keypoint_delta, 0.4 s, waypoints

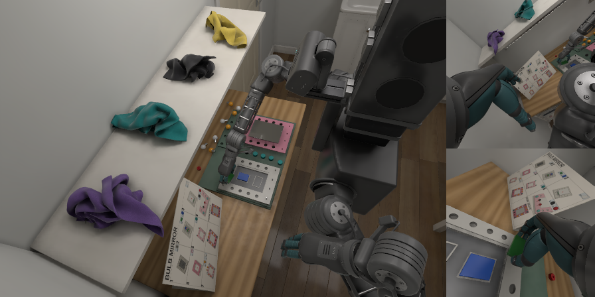R -101 1167 579, -5 100 0, -54 -3 -84, 49, tips 15 15 124, 23 79 125, 7 79 125, -10 42 57. L 140 675 120, 0 100 0, 93 0 -36, 96, tips 15 12 123, 21 -106 124, 4 -106 125, -13 -107 122. Base. Camera 1250, -9 84 54, 99 11 0

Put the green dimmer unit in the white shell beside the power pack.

R616514496474501489506500506t501515498i499492499m500493498r500500499 L500500500500500500500500500
